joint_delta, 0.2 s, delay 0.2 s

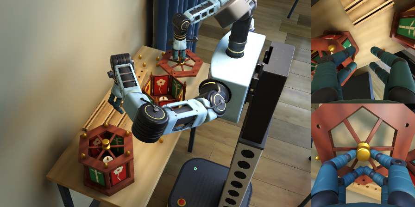R joints 104 78 -114 132 -95 80 114, 356 -273 119, 0 0 -100, -50 87 0, 21, tips 19 -18 131, 19 19 132, -19 6 127, -19 -4 127. L joints 134 60 -124 119 -70 85 -67, 404 238 245, 0 0 -100, -48 -88 0, 28, tips 18 22 131, 19 -22 131, -19 -22 131, -19 22 131. Torso joints 696. Base. Camera -65 1085 1285, 25 -64 -73, -92 -39 2

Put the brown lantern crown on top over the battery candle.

R625406602497694617583485t500522490i500468484m500484490r500515491 L501501500500500501500499t500500500i500500500m500500500r500500500 B500500500
